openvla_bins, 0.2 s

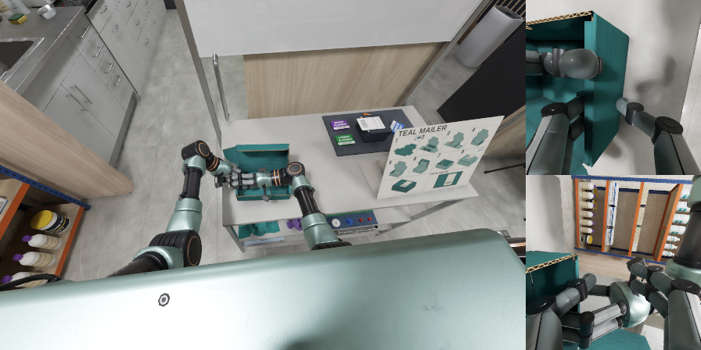R -110 38 719, -97 17 15, -19 -31 -93, 43, tips 0 -30 145, 12 30 146, -12 30 146. L -109 25 815, 49 42 77, -87 26 41, 9, tips 0 12 145, 12 -15 145, -12 -14 146. Base. Head -7 60. Camera 754, 0 -49 -87

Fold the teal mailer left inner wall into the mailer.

130 131 133 128 128 128 89 128 128 128 128 128 128 128 128 128 128 128 128 128 128 128 0 128 127 127 128 128 128 128 129 128 128 128 128 128 128
